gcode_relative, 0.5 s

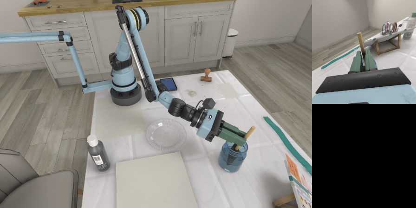R 506 262 148, 71 68 -20, 69 -72 0, 14. Camera 740 -76 590, -71 23 -67, 32 95 -3

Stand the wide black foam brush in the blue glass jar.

G91 G1 X0.6 Y0.4 Z-1.6 A-0.4 B0.3 C0.0 S39.5
